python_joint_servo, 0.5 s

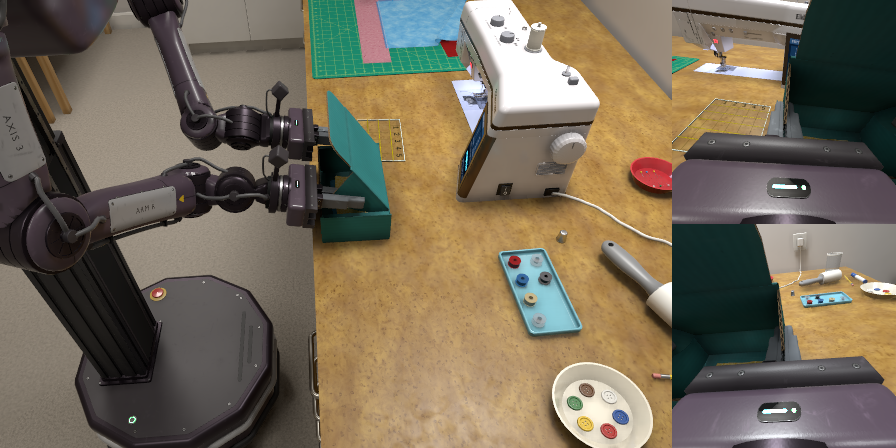R joints 0 19 -65 81 61 -6 28, 475 -93 856, 98 -2 -19, -2 -100 0, 2. L joints 7 21 -76 78 67 -13 34, 476 85 855, 98 1 -19, 1 -100 1, 2. Torso joints 838. Base. Camera 412 -746 1484, 3 69 -72, 100 -7 -3
right.servo_j([-0.004, 0.339, -1.133, 1.412, 1.065, -0.107, 0.491])
right.gripper.move(0.002)
left.servo_j([0.122, 0.366, -1.328, 1.369, 1.171, -0.219, 0.591])
left.gripper.move(0.002)
torso.move(0.838)
base.move(0.000, 0.000, 0.000)

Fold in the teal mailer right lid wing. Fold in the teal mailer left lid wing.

right.servo_j([-0.005, 0.339, -1.134, 1.410, 1.063, -0.104, 0.494])
right.gripper.move(0.020)
left.servo_j([0.120, 0.369, -1.328, 1.378, 1.174, -0.221, 0.584])
left.gripper.move(0.000)
